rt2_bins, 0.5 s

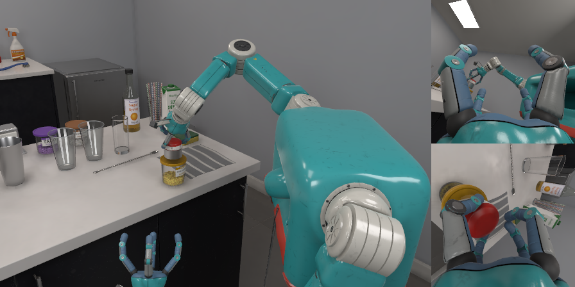R 458 -390 170, 38 -56 -73, -27 -83 50, 47, tips 0 -49 123, 12 0 116, 0 12 116, -47 0 123. L 421 88 105, 4 -56 83, -13 82 56, 105, tips 0 59 123, 60 0 123, 0 -60 123, -59 0 123. Camera 255 775 647, 3 -92 -39, -100 -5 3

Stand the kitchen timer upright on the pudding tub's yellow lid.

0 129 127 121 128 128 128 156 127 105 132 129 128 128 128 129 128 98 134 137 128 128 128 128 128 128 41 128 128 128 128 128 128 128 128 128 128 128 128
